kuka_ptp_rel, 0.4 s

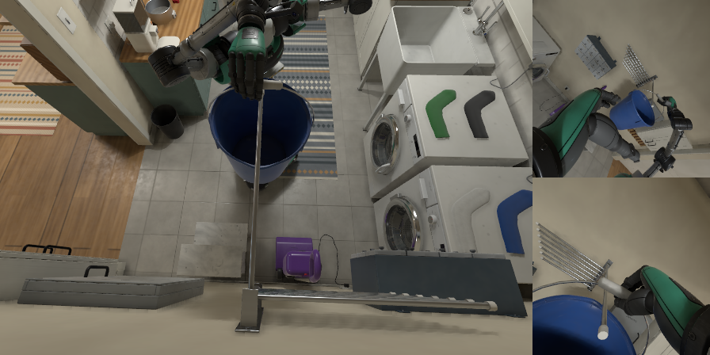R joints 153 49 -102 93 52 -103 59, 440 -379 1659, 46 -46 -76, 53 -54 65, 0, tips 15 43 124, 21 53 125, 4 52 124, -12 49 122, -28 52 109. L joints 96 46 -23 98 -69 84 -76, 319 92 1686, -21 -97 -12, -94 17 29, 96, tips 15 12 123, 21 -106 124, 4 -106 125, -13 -107 122, -28 -104 102. Torso joints 437. Camera 737 -615 2107, -28 23 -93, 68 73 -2

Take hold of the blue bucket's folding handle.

R: PTP_REL {A1 -3.14, A2 2.20, A3 -2.09, A4 -5.60, A5 -3.04, A6 8.18, A7 -2.60}
L: PTP_REL {A1 -0.17, A2 0.16, A3 0.15, A4 0.20, A5 0.10, A6 -0.03, A7 0.02}
